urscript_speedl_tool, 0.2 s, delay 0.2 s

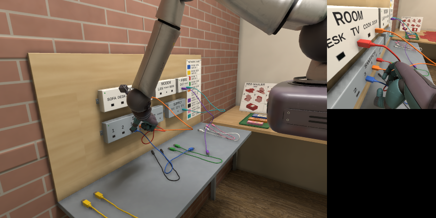R -118 272 761, -46 81 36, 62 1 78, 14, tips 17 26 106, 17 67 108, 6 43 75, -10 40 66, -21 39 59. Base. Camera 1278, -1 24 97, 100 4 0

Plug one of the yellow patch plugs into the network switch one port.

speedl(in_tool([-0.041, -0.236, -0.005, 0.03, 0.00, -0.04]), a=5)
rq_move(218)
set_thumb([0.000, 0.000, 0.000])
set_index([0.000, 0.000, 0.000])
set_middle([0.000, 0.000, 0.000])
set_ring([0.000, 0.000, 0.000])
set_little([0.000, 0.000, 0.000])
set_base([0.000, 0.000, 0.00])
